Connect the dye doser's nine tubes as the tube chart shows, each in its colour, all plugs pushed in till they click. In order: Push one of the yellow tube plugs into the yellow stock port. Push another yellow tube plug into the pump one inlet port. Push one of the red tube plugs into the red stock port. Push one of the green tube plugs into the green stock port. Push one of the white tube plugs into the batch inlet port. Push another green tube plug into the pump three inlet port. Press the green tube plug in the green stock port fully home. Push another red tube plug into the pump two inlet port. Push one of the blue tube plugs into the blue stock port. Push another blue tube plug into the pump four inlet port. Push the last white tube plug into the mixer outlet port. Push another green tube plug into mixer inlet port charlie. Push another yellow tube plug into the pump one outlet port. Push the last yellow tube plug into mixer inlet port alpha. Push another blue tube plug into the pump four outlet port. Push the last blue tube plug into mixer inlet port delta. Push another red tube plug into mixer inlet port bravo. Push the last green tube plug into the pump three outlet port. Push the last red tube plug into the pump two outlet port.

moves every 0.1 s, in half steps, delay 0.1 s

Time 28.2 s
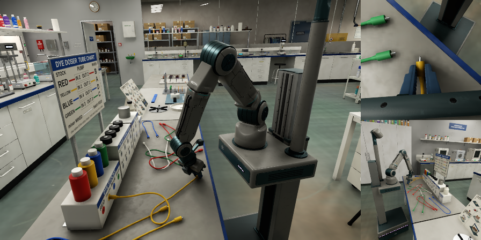C521 R516650460533587537575500434014e530518436

R459438507500450500500
R443438508500436500500
R435444509500432500500
R428454510500432502500
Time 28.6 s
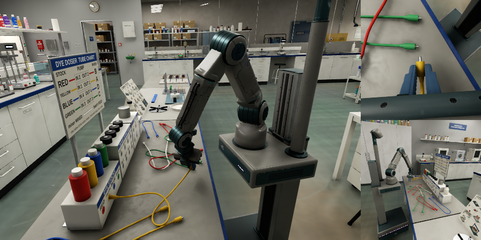C521 R507638462518587546593500464014e538510439

R422462509498434502500
R420470511498434500500
R416478511500432500500
R414484510500432502500e491490523
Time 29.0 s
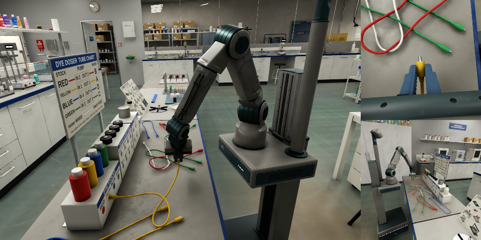C521 R491631464495588548599499511014e542506444

R414488510498432502500e487492527
R414492512498434500500e483496528
R414496510498434500500
R415500508498434500500
